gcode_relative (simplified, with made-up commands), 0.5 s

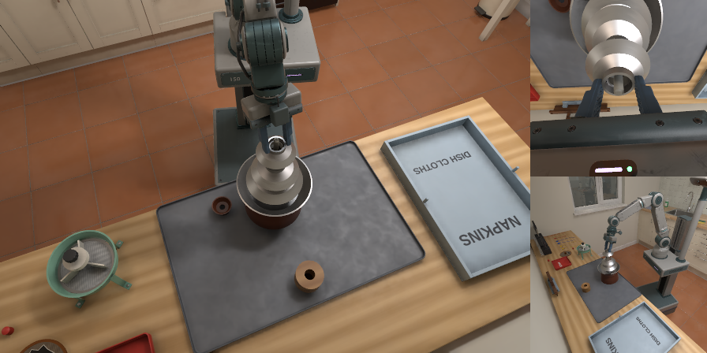R 597 18 317, 28 10 -96, -33 94 0, 41. Camera 1014 -48 929, -48 5 -88, 9 100 0

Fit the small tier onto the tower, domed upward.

G91 G1 X-0.8 Y-0.2 Z-12.4 A0.0 B0.0 C0.0 S29.2
